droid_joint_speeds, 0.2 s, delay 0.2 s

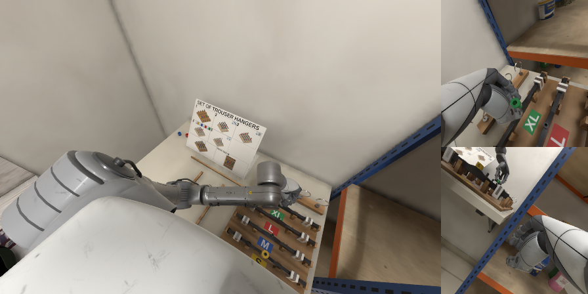R joints -2 59 -116 91 -83 -95 149, 98 -330 811, 49 5 -87, 87 7 50, 26, tips 15 30 134, 25 71 135, 6 72 136, -11 72 131. L joints 18 13 -53 118 15 -79 37, 448 -71 959, -16 -17 -97, -83 56 4, 18, tips 15 -31 134, 26 -65 136, 7 -66 135, -11 -44 69. Torso joints 900. Base. Head 33 51. Camera 116 39 1593, 53 35 -78, 55 -84 0

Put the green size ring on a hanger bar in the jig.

[0.00, 0.00, 0.00, 0.00, 0.00, 0.00, 0.00, 0.75, 0.000, 0.000, 0.000, 0.000, 0.000, 0.000, 0.000, 0.000, 0.000, 0.000, 0.000, 0.000, -0.01, 0.00, -0.01, -0.04, -0.01, 0.05, -0.01, 0.86, 0.005, 0.003, 0.001, 0.000, 0.000, 0.000, 0.000, 0.000, 0.000, 0.000, 0.000, 0.000, 0.000, 0.000, 0.000, 0.00, 0.00, 0.00]
